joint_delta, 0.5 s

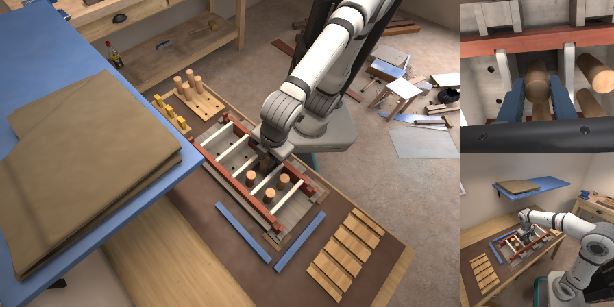R joints 41 2 109 0 69 7, 372 -271 107, 1 0 -100, 74 67 1, 28. Torso joints 300. Base. Camera 671 -382 683, -49 0 -87, 2 100 -1

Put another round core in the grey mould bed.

R500506512500481500473 B500500500
